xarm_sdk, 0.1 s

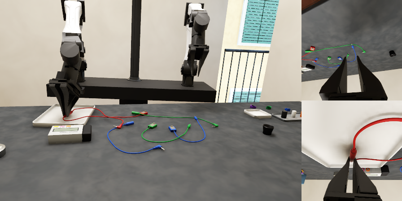R 532 -221 843, 60 -9 -79, 19 98 3, 8. L 340 263 970, 53 -7 -84, 12 99 -1, 22. Camera 1258 18 1109, -96 6 -28, 5 100 5
right.set_servo_cartesian([531.6, -221.5, 842.9, 177.8, 37.4, 167.7])
right.set_gripper_position(87)
left.set_servo_cartesian([340.2, 263.2, 970.3, -179.2, 32.6, 173.6])
left.set_gripper_position(254)

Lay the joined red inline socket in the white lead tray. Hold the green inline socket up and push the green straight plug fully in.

right.set_servo_cartesian([531.8, -222.4, 840.9, 177.7, 37.3, 167.6])
right.set_gripper_position(0)
left.set_servo_cartesian([340.4, 263.1, 970.3, -179.2, 32.6, 173.5])
left.set_gripper_position(252)
